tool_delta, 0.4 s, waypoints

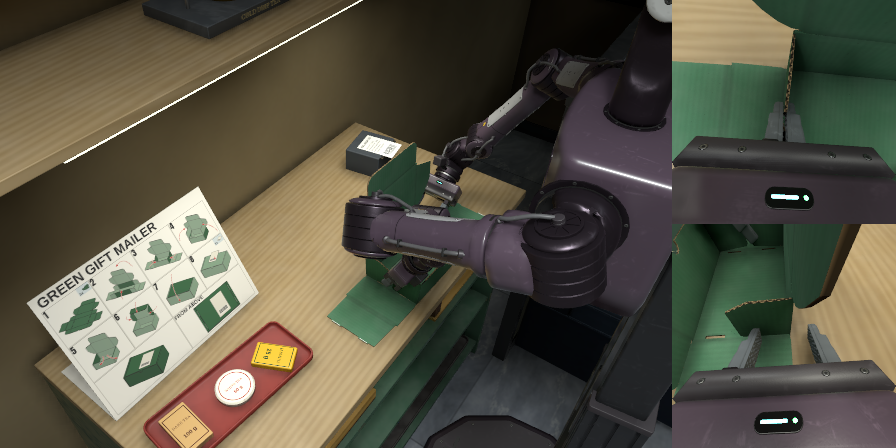R 223 1046 1154, -51 57 -64, -78 0 62, 60. L 118 1043 931, -40 85 33, 63 0 78, 3. Base. Camera 1076, -1 68 74, 100 1 0

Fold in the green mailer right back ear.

R519509528500507500456 L498498503501502500497 B500500500
